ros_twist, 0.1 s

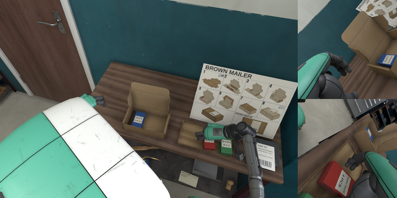R 522 -232 817, 33 7 -94, -22 98 0, 71, tips 15 4 124, 24 90 125, 6 90 125, -10 40 66, -21 39 59. L 429 282 953, 46 -7 -88, -77 46 -44, 43, tips 15 -17 124, 23 -75 125, 6 -76 125, -10 -40 66, -21 -39 60. Base. Camera -12 -122 1737, 57 21 -79, 33 -94 -1

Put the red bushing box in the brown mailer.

right_twist: {linear: {x: 0.000, y: -0.001, z: -0.027}, angular: {x: 0.00, y: 0.00, z: 0.00}}
right_gripper: {position: 0.072}
right_thumb: {thumb_x: 0.000, thumb_y: 0.000, thumb_z: 0.000}
right_index: {index_x: 0.000, index_y: 0.000, index_z: 0.000}
right_middle: {middle_x: 0.000, middle_y: 0.000, middle_z: 0.000}
right_ring: {ring_x: 0.000, ring_y: 0.000, ring_z: 0.000}
right_little: {little_x: 0.000, little_y: 0.000, little_z: 0.000}
left_twist: {linear: {x: 0.000, y: 0.000, z: 0.000}, angular: {x: 0.00, y: 0.00, z: 0.00}}
left_gripper: {position: 0.043}
left_thumb: {thumb_x: 0.000, thumb_y: 0.000, thumb_z: 0.000}
left_index: {index_x: 0.000, index_y: 0.000, index_z: 0.000}
left_middle: {middle_x: 0.000, middle_y: 0.000, middle_z: 0.000}
left_ring: {ring_x: 0.000, ring_y: 0.000, ring_z: 0.000}
left_little: {little_x: 0.000, little_y: 0.000, little_z: 0.000}
cmd_vel: {linear: {x: 0.000, y: 0.000}, angular: {z: 0.00}}
